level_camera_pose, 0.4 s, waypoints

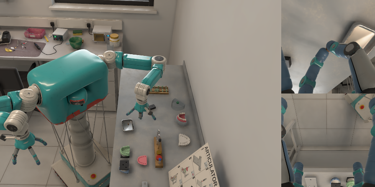R -467 945 637, 0 100 0, 70 0 71, 126, tips 0 -73 123, 72 0 123, 0 72 123, -72 0 123. L 43 1054 980, 1 100 -1, -20 0 -98, 1, tips 0 6 123, 83 0 118, 0 -8 123, -84 0 118. Base. Camera 1142, 3 66 75, 100 -4 0
R383736409500600500570500571126t500500500i500500500m500500500r500500500 L511764495501600499480500402001t500500500i500500500m500500500r500500500 B500500500

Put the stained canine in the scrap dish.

L493771490501600500459501409000t500495498m500506497r496500497
